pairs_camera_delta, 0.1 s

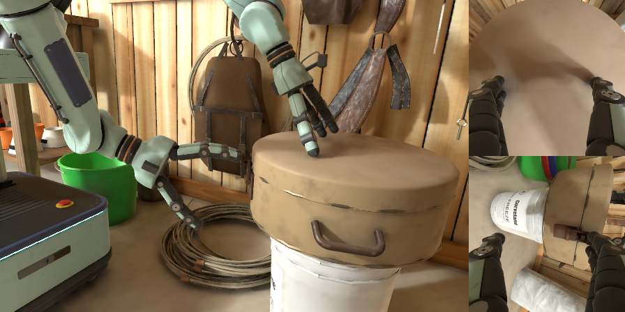R -47 71 693, 88 44 17, 47 -85 -24, 152, tips 0 -92 177, 15 88 179, -15 90 178. L 187 -43 695, 46 89 7, -41 28 -87, 152, tips 0 94 176, 15 -91 178, -15 -94 177. Camera 693, 4 -96 -28

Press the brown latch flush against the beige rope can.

R: position x=-19 y=+0 z=-1 rotation rx=-0.5 ry=-0.5 rz=+2.5 thumb thumb_x=+0 thumb_y=+0 thumb_z=+0 index index_x=+0 index_y=+5 index_z=-2 middle middle_x=+0 middle_y=+1 middle_z=+0 | L: position x=-8 y=-1 z=+3 rotation rx=+1.3 ry=-0.3 rz=+1.1 grip=-1 thumb thumb_x=+0 thumb_y=-5 thumb_z=+2 middle middle_x=+0 middle_y=+14 middle_z=+5
